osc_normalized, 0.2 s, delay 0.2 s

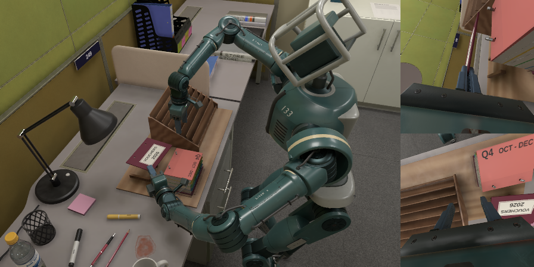R 482 -138 181, 0 0 -100, 22 97 0, 60. L 580 58 125, 52 -85 -1, -1 1 -100, 3. Base. Camera 315 867 1047, 7 -74 -67, -100 -8 -2

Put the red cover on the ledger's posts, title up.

[0.000, 0.000, 0.000, 0.000, 0.000, 0.000, -0.09, -0.255, 0.024, 0.007, 0.000, -0.003, 0.077, 1.00, 0.000, 0.000, 0.000]
